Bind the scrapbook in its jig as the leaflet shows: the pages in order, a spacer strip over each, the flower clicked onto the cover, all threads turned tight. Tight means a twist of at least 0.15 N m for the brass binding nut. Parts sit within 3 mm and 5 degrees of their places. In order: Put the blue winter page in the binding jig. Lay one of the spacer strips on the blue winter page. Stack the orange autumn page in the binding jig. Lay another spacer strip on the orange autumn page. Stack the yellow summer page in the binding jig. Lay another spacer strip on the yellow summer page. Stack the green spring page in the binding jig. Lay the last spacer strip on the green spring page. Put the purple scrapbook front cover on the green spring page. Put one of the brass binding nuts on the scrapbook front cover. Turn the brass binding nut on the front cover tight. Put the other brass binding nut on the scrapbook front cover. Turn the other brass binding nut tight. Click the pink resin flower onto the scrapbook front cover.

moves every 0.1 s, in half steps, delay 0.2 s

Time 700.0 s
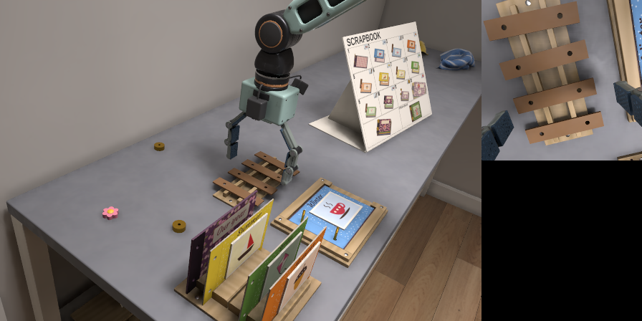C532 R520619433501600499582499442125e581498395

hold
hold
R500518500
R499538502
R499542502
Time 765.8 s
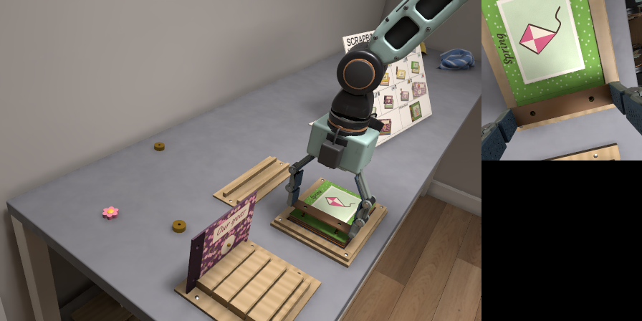C532 R550620400500600500581500442114e596479378

R500508500
hold
hold
hold
R500508500
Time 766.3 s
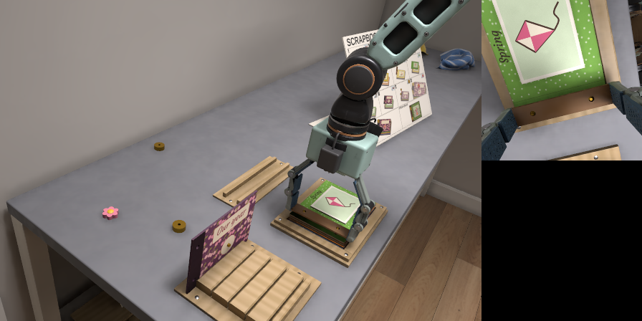C532 R550622400500600500581500442114e595480379

R500518500
R500514500
R500504500500498500511
hold
hold
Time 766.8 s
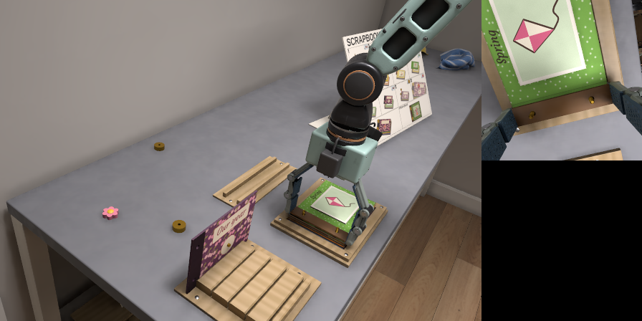C532 R550624400499600500581501442114e594480379

R500500500
hold
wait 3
R498468499
R495436496500500500484
R482418489502500501500
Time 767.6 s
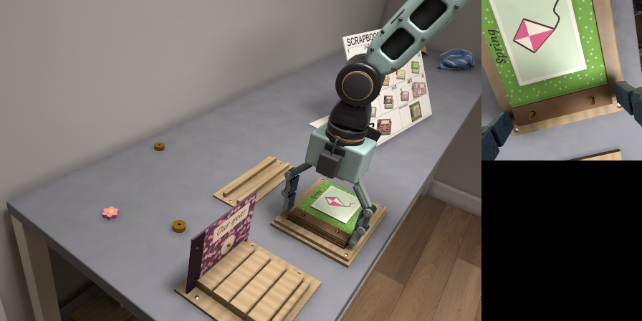C532 R550624400500600500582500442125e594481380

R469414479502500501466
R458414472
R451416467500500500466
R437432459499500502500
R425450450499500502474
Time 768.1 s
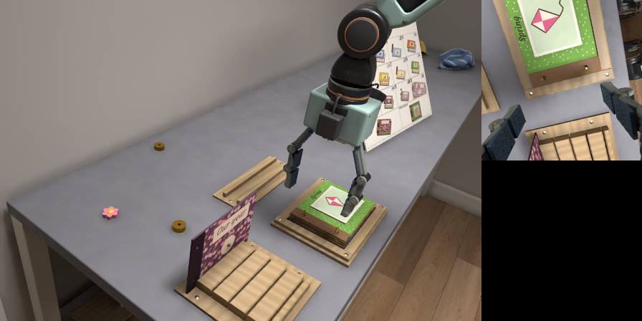C532 R543603396499600501582501442092e603473368

R416472445
R412488444500500500471
R412496442501500502500
R412496442501500504478
R416496445
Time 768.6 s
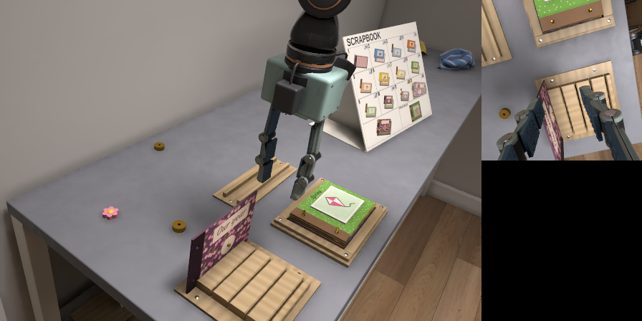C532 R523591383498600502581502442044e597475365

R428496455
R458498472
R488498490
hold
hold
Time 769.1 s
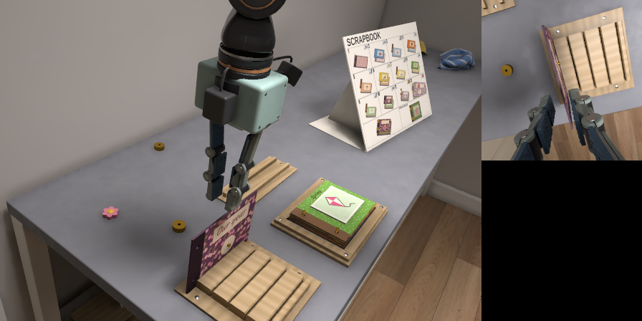C532 R503590370497600502581503442022e584481365

hold
R500524500
R500548500
R499554502
R500546500
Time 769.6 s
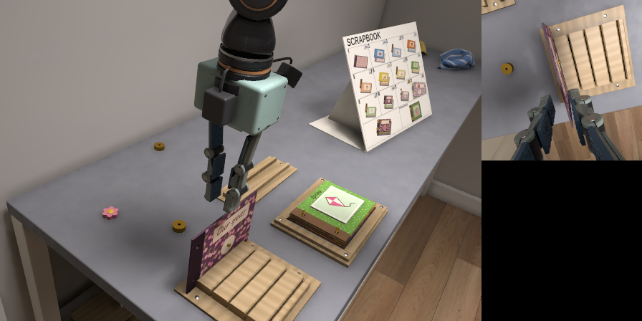C532 R503592370496600502581504442022e583481366

R500526500
R500508500
hold
R500498500502500501478
hold
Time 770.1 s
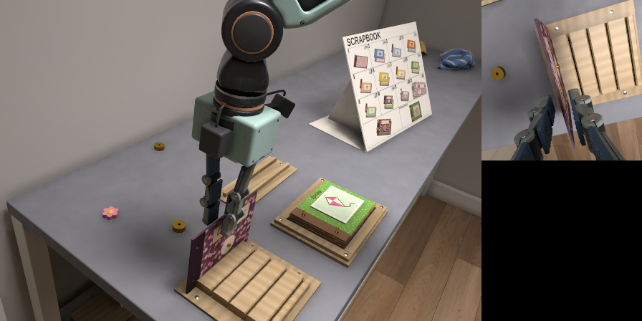C532 R503601370497600502581504442022e579484367

hold
hold
hold
hold
hold
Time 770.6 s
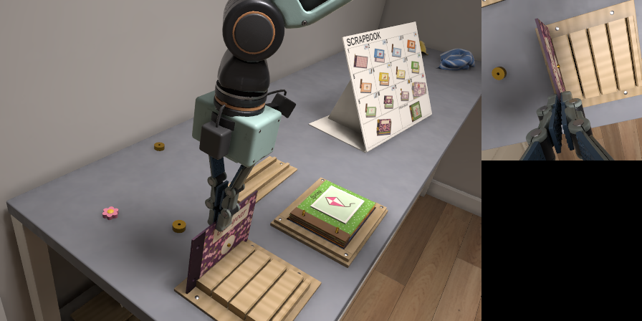C532 R503601370496600503581505442002e579484367

hold
R501466502
R506436508
R524436534
R543460562
R554482580
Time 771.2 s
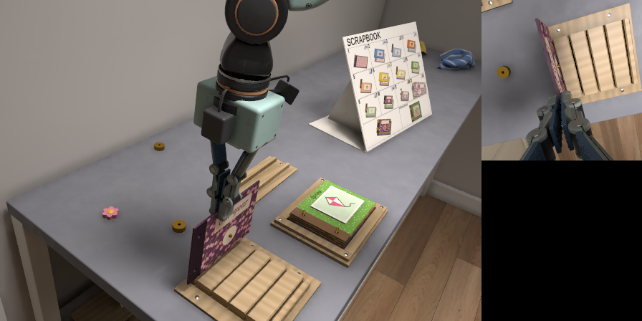C532 R503594371496600503581505442002e583481366

R558494583
R559500585
R561500586499500498500
R562502582494500490500
R560504573490500483500
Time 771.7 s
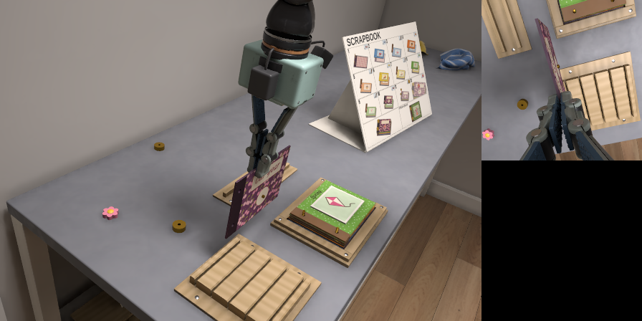C532 R520589394496600502581504442002e597476370

R551506554486500477500
R545506538481500472500
R542510528480500469500
R540514526480498469500
R542516526480498469500
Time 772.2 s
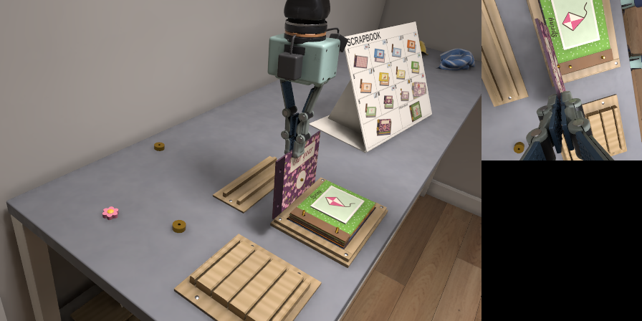C532 R534589408513599490581484443002e594480379

R542518526481500470500
R542520526481500472500
R543522525481500472500
R543524525480500469500
R537528523480500469500
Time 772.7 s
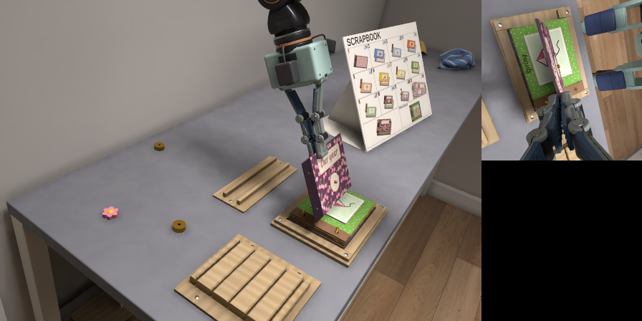C532 R545594416539587472572452450002e585494393

R519532520481498472500
R502534515482498474500
R496534507490500483500
R498530501498500493500
R500514500
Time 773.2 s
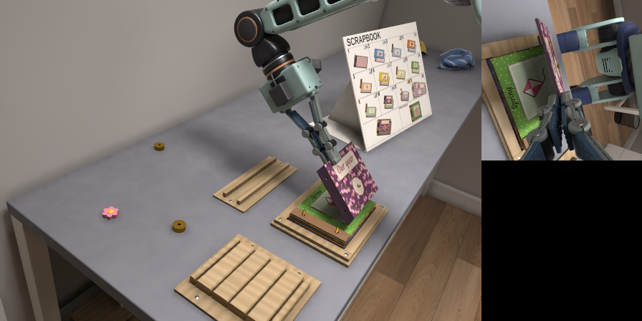C532 R552603422562565456554424463002e572519406

R500504500
hold
hold
R502498501500500500510
R502496499
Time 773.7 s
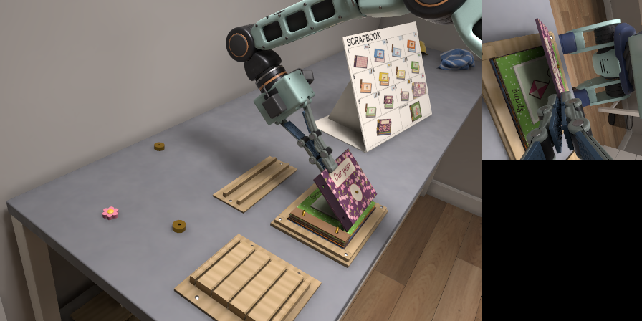C532 R552606422563565456553424463002e572520406

hold
R498504501500500500508
R492518506
R487534511498500499509
R485540510
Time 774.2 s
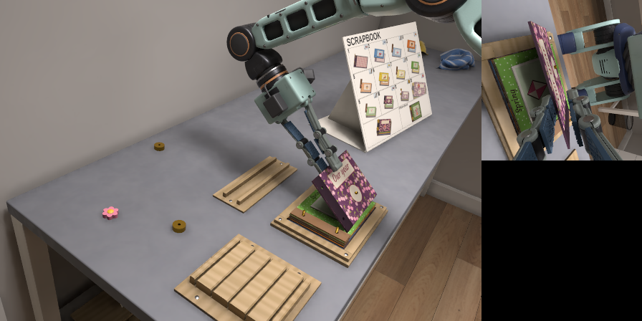C532 R552605422562565456553424463022e572520406

R488542507500500500507
R493540504
R495538503501500502505
R498522501509500513500
R501506498516500523507
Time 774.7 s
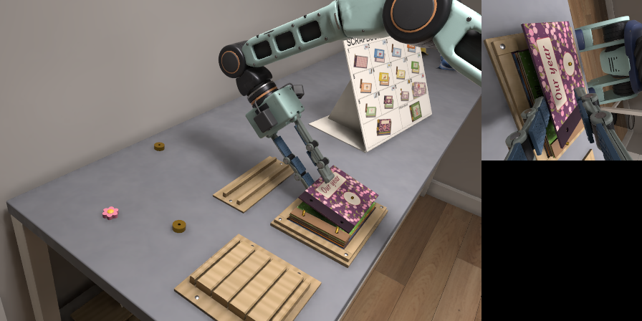C532 R549616424563564456552423463036e568531408

R503496497520500526500
R505496497520500526509
R505496497519500528500
R507494496517500528516
R510494493517500528500
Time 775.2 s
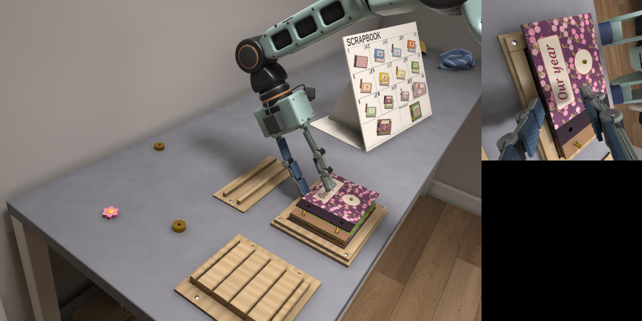C532 R549619424550580466565440454054e575514406

R513496491520502526526
R518496488520502526500
R520496487518500526531
R521496485517500528500
R521496485518500526528
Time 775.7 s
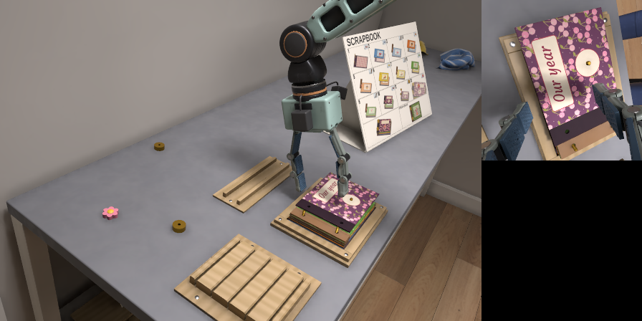C532 R553618421527595482577468445087e589494397

R523496486518500526500
R521496485516500525500
R515496492510500515500
hold
hold
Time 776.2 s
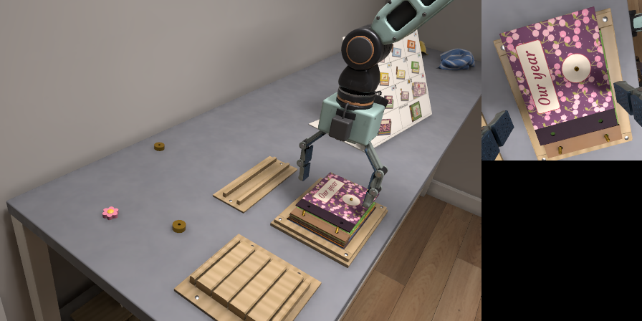C532 R559617417502600498582498442125e603480384

hold
hold
R501518496
R502534492499498498500
R502534492
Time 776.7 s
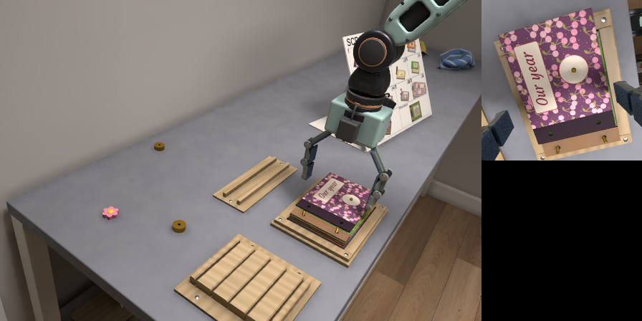C532 R559617417500600500582500442125e604479384

R501526496
R502514499
R500504500
R500500500
R500500500500500500480
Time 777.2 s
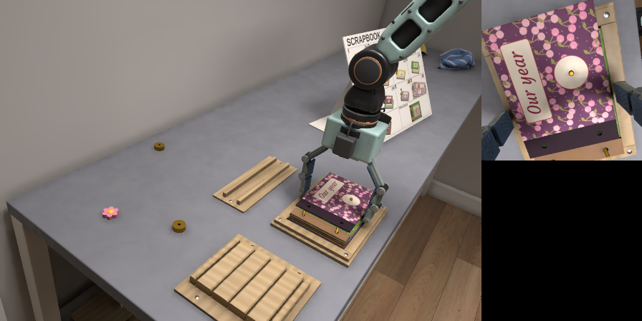C532 R560624415501600499582499443125e601482387

hold
hold
hold
hold
hold
